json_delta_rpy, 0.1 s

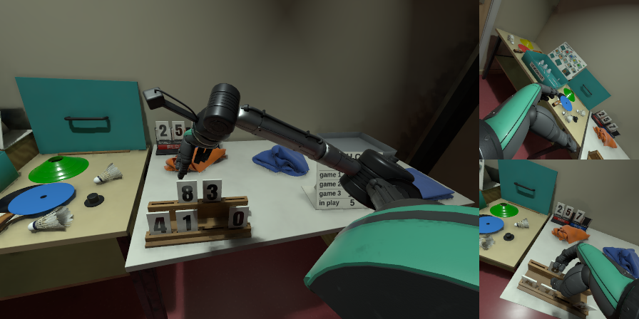R 491 -236 246, 16 30 -94, 85 -52 -2, 20, tips 15 29 124, 24 64 126, 7 64 126, -10 40 66, -21 39 59. L 455 355 319, 42 -88 -23, -89 -45 10, 96, tips 15 12 123, 21 -106 124, 4 -106 125, -13 -107 122, -28 -104 102. Base. Head -42 26. Camera 126 -63 519, 61 -61 -51, -67 -74 8

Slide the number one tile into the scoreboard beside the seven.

{"right": {"position": {"x": 0.6, "y": -0.4, "z": -7.3}}}
